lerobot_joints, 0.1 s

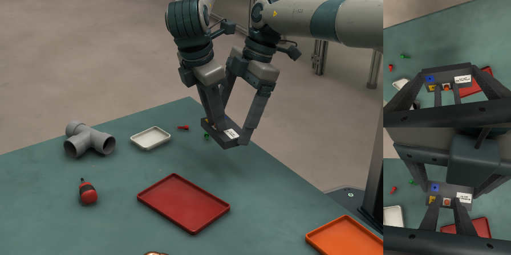R joints 92 -8 -89 48 -76 100 -123, 636 117 124, -27 -1 -96, -3 100 -1, 28. L joints 104 32 -108 118 74 -74 91, 605 122 106, 34 1 -94, -3 100 -1, 109. Torso joints 642. Camera 1130 1082 767, -35 -78 -52, -91 41 0
{"right_j1.pos": 91.5, "right_j2.pos": -8.4, "right_j3.pos": -89.4, "right_j4.pos": 48.2, "right_j5.pos": -76.3, "right_j6.pos": 100.3, "right_j7.pos": -123.4, "right_grip.pos": 22, "left_j1.pos": 103.6, "left_j2.pos": 31.8, "left_j3.pos": -108.4, "left_j4.pos": 117.9, "left_j5.pos": 74.2, "left_j6.pos": -74.0, "left_j7.pos": 91.0, "left_grip.pos": 85, "t1.pos": 642.2}

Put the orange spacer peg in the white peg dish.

{"right_j1.pos": 91.5, "right_j2.pos": -8.5, "right_j3.pos": -89.5, "right_j4.pos": 48.0, "right_j5.pos": -76.3, "right_j6.pos": 100.4, "right_j7.pos": -123.6, "right_grip.pos": 3, "left_j1.pos": 103.6, "left_j2.pos": 31.8, "left_j3.pos": -108.4, "left_j4.pos": 117.9, "left_j5.pos": 74.1, "left_j6.pos": -74.0, "left_j7.pos": 91.1, "left_grip.pos": 78, "t1.pos": 642.2}
